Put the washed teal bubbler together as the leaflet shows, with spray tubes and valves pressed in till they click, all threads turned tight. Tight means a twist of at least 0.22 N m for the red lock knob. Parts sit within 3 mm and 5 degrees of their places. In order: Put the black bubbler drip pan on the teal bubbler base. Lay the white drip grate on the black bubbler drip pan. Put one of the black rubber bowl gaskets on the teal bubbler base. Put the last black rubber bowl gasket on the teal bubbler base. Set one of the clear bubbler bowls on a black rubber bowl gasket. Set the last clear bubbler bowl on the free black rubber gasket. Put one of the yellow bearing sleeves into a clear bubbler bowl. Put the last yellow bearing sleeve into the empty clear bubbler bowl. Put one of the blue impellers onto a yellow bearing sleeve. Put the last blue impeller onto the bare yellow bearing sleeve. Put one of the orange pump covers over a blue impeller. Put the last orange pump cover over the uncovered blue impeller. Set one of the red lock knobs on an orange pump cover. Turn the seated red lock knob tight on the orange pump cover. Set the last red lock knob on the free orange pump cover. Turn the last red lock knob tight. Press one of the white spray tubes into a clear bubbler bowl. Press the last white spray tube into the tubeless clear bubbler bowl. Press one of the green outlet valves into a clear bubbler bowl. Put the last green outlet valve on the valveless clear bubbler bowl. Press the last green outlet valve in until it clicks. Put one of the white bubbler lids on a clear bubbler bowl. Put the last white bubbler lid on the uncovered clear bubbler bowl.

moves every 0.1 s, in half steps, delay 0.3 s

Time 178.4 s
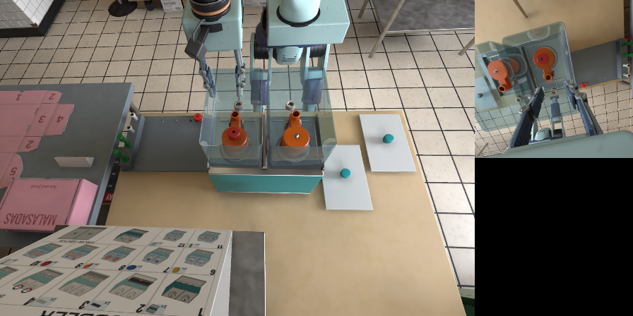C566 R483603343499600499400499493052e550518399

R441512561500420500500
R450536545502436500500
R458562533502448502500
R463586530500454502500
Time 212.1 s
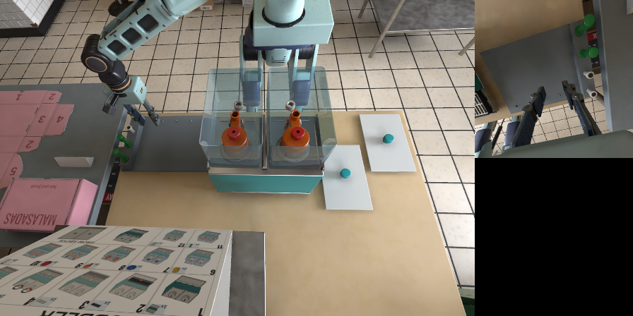C566 R406664363499600500400499504043e489560374

B500469499
B500473499
B499477499
B499483499
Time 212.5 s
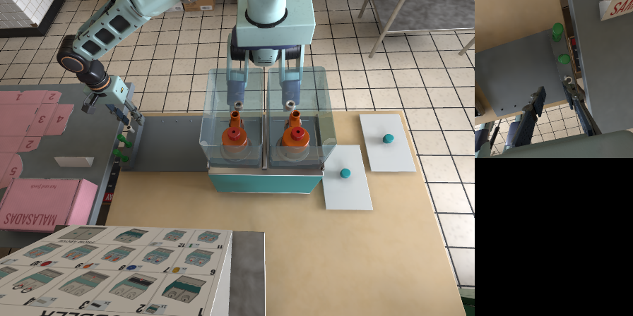C566 R391664364499600500400499505043e473560375

B500489499
hold
hold
hold
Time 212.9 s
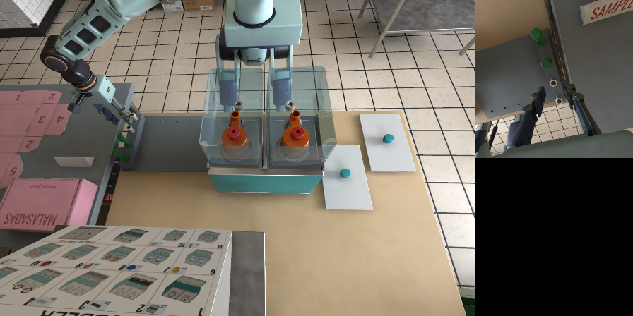C566 R381664365499600500400499505043e463560376

hold
hold
hold
R504522499500500500497
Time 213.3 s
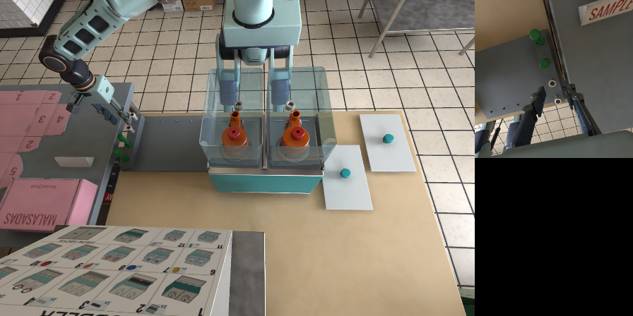C566 R381664365499600500400499505043e462560376

R508546500
R506556501
R502552500
R500542500
R500526500500500500500
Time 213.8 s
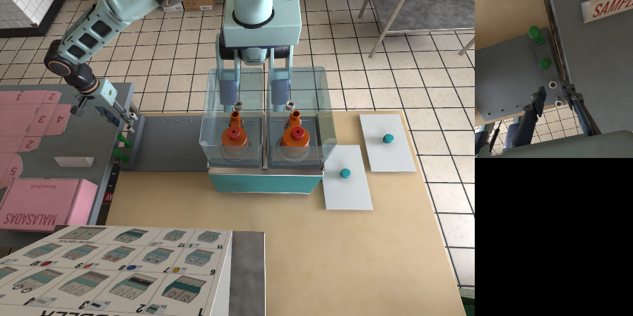C566 R382669365499600500400499505040e462562375

R500512500
hold
hold
hold
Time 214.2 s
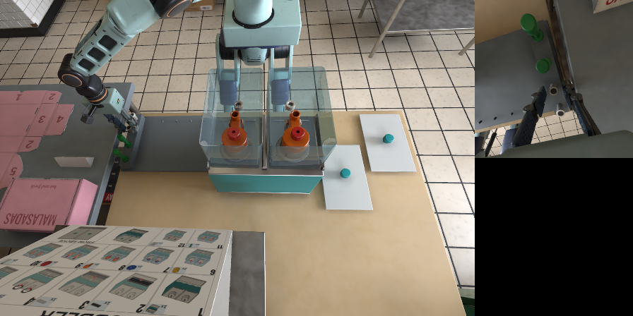C566 R382678365499600500400499505040e460566374

R500500500500500500460
hold
hold
hold
hold
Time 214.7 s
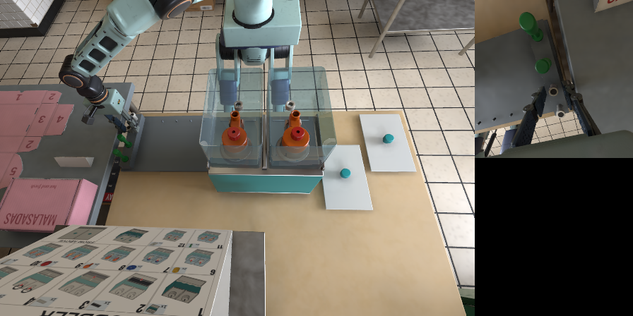C566 R382679365499600500400499505040e459567374

hold
hold
hold
R500480500
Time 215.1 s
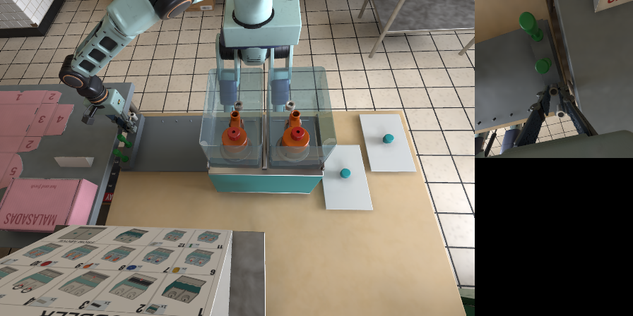C566 R382679365499600500400499505019e459567374

R502460500
R504448499
R506446499502496500500
R518438497502488500500
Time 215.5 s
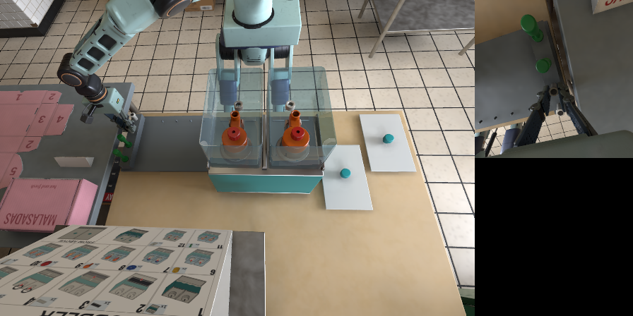C566 R382676365499600500400499505018e460566374

R535428493500478498500e540450504
R561422488500464498500
R580424484502452500500
R592422480502444500500
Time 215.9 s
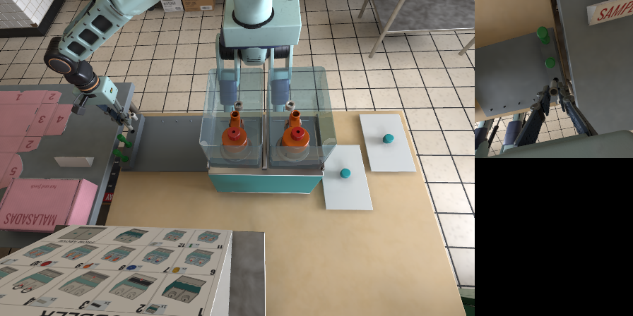C566 R385663364499600500400499498018e464558376

R594422481502444498500
R592422482502444498500
R592422482502444498500
R594422481502442498500
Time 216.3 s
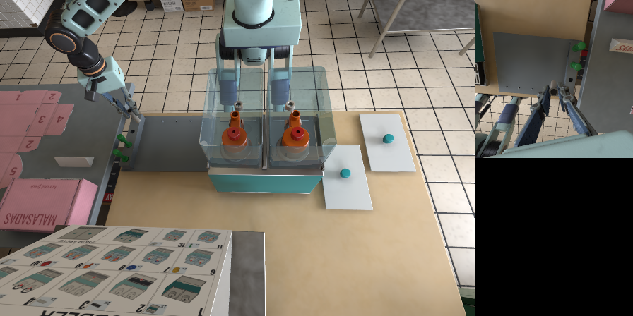C566 R402646361498600500407498463018e479542379

R592424482502444500500
R592422480502442500500
R592422482502444498500e549454564
R592422482502444498500
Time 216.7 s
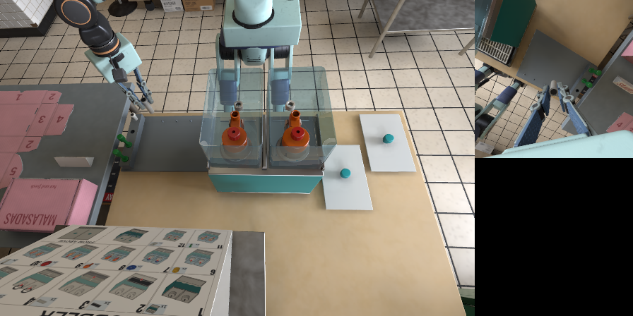C566 R419631357499600500427499432018e495526389

R590424482502444498500
R592422480502444498500
R592422482502444498500
R592426482500442500500
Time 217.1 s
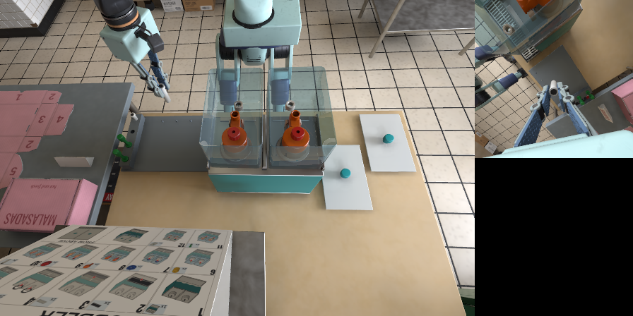C566 R442612353498600500466500406018e506515405

R594432481500442500500
R598454481502440498500
R606478477502436498500
R615494475502430498500
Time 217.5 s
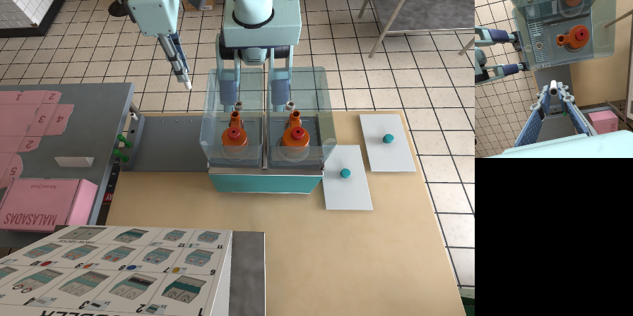C566 R462595349498600500509500400018e508508421

R620498476502428498500
R617500475500428498500
R613502476500428498500
R610504478500432498500
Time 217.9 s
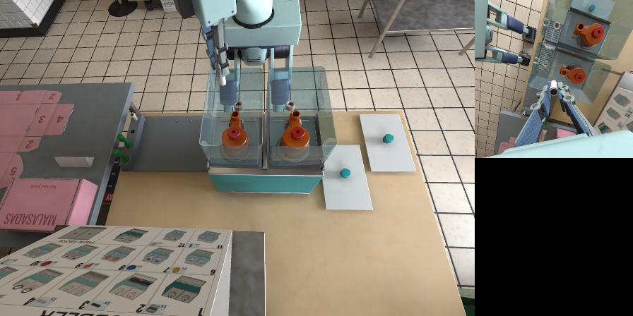C566 R483591345499600500550501414018e509507427

R604510480500436498500
R582528482500448498500
R564550485500460498500
R549562490500470498500e529510480
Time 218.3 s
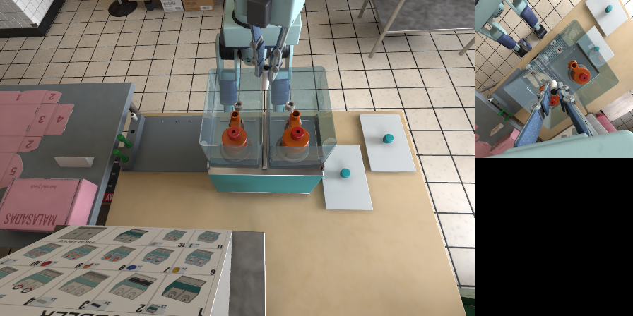C566 R511591339499600500590501457018e513507426

R541562492500476498500
R533556493500480500500
R524544495500484500500
R512524498
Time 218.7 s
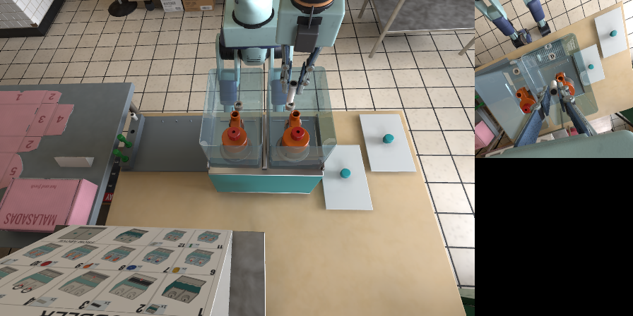C566 R525602336499600501599501486018e519509421

R502508500
hold
hold
R497498494498500498500
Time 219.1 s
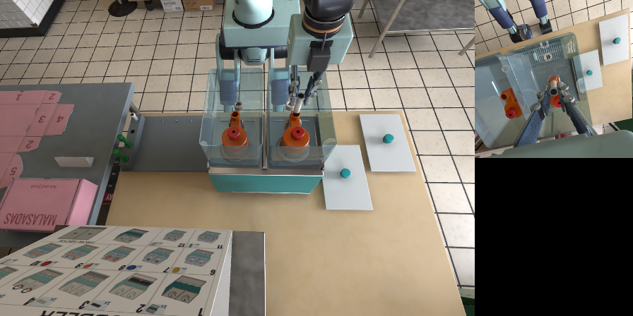C566 R529610335499600501600501495018e523511418

R494498491497500496500
R495500493499500496500
R500504498
R500510500
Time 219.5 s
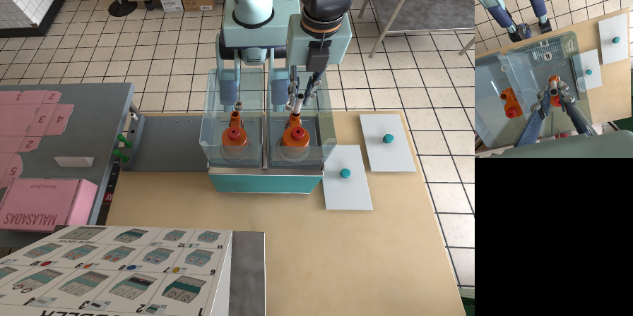C566 R529610335500600500600500495018e523511418

R500516500
R500520500
R500522500
hold
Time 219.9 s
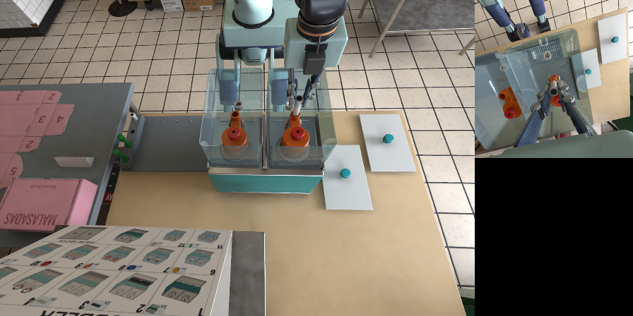C566 R528611334501600500600499495018e522511417

R500504500
hold
hold
R500510500
R500516500
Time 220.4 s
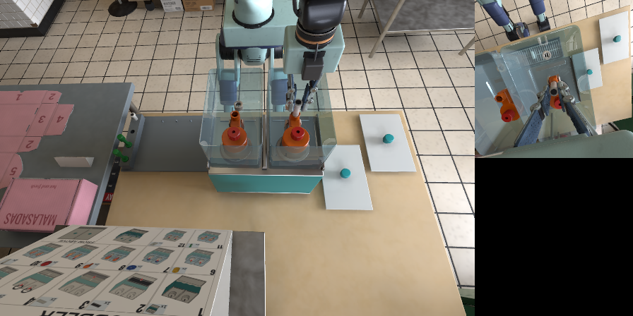C566 R528614334501600500600499495018e523512416

R500524500500500500500
R500528500
R500528502
hold
R500520500
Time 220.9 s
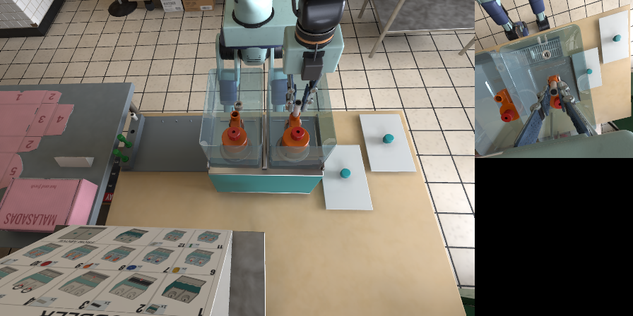C566 R528615334502600499600498495018e523512416

R498512500
R498502502
R498494502
hold
R498492500
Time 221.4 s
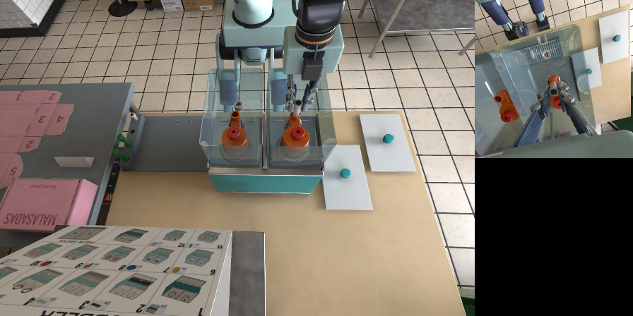C566 R528615334502600499600498495018e523512416

hold
hold
R498492500500500500515
hold
hold
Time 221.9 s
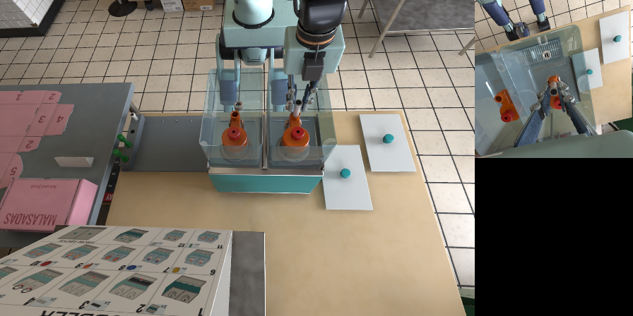C566 R528615334501600499600499495018e523512416

hold
hold
hold
hold
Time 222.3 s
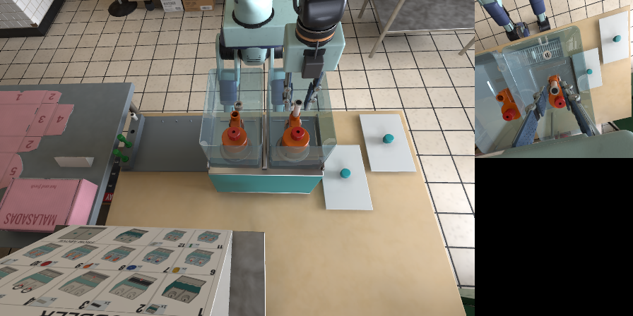C566 R528613334501600499600499495034e523512417

hold
R498476500500500500506
R494452503
R481442508500504500500
R463450511500508500500
R432464519500514500500
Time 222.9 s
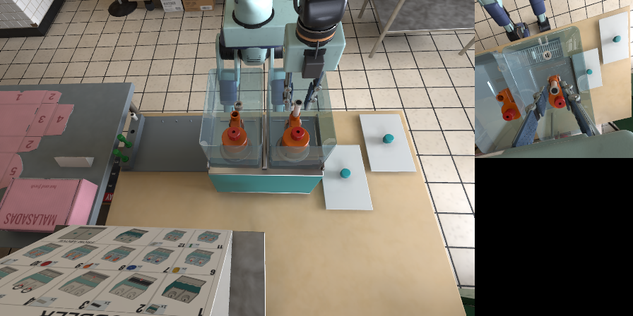C566 R528612334501600499600499495035e522511417

R410480528502518500500
R396494533502522500500
R390500534500524500500
R390500534500522500500
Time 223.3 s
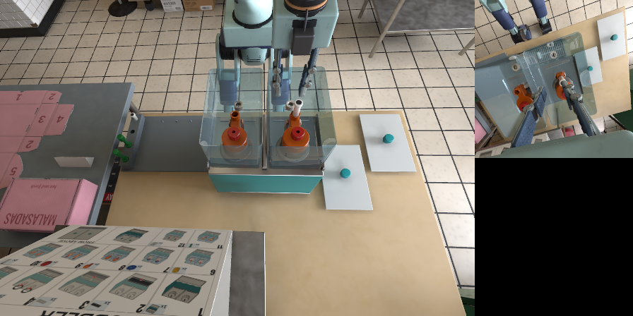C566 R520601337501600499599499489040e517509423

R389500534500522502500
R387502535502524502500
R389502534502524502500
R390504534500522502500
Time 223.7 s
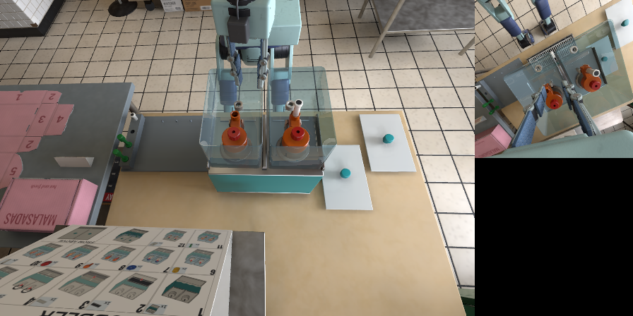C566 R496600344502600499596498473040e509507428

R394510531500522502500
R400530530500522502500e498508468
R409552526500518502500
R413564525500518502500
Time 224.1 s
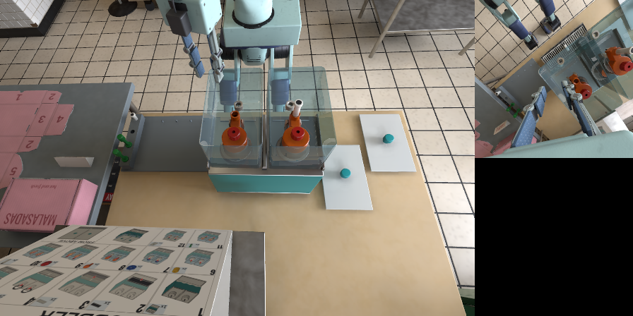C566 R472601351501600499590498456040e505506429

R411570526500518502500
R411572526500518502500
R411574526498518502500
R413570523498518502500
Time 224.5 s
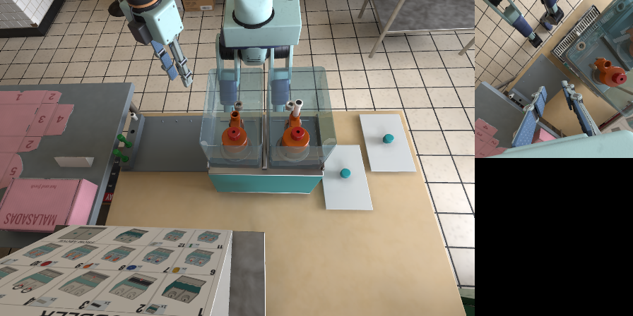C566 R451610358501600500582499443040e504509420

R413572525500518502500
R411572526500518502500
R413570525498518502500
R411572526498518502500
